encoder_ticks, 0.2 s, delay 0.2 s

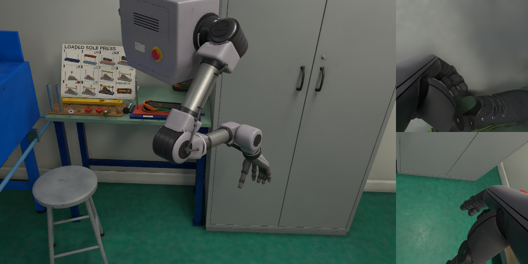R joints -50 6 130 0 -59 0, 142 -299 848, -28 -9 -96, 96 6 -29, 96, tips 15 -12 123, 26 105 124, 5 106 125, -16 106 122, -40 102 103. L joints 36 24 38 10 -35 36, 633 568 888, 23 -14 -96, -70 -71 -7, 42, tips 15 -19 124, 23 -76 126, 5 -75 125, -11 -40 66, -27 -38 60. Torso joints 565. Base. Camera -769 -889 1691, 62 59 -51, 71 -71 4
1475,2117,3530,2048,1371,2048,96,15,-12,123,26,105,124,5,106,125,-16,106,122,-40,102,103,2455,2325,2483,2165,1654,2461,42,15,-19,124,23,-76,126,5,-75,125,-11,-40,66,-27,-38,60,565,0,0,2048

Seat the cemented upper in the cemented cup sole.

1475,2117,3530,2048,1371,2048,96,15,-12,123,26,105,124,5,106,125,-16,106,122,-40,102,103,2476,2317,2426,2158,1690,2453,42,15,-19,124,23,-75,126,5,-75,126,-12,-40,65,-27,-38,60,565,0,0,2048
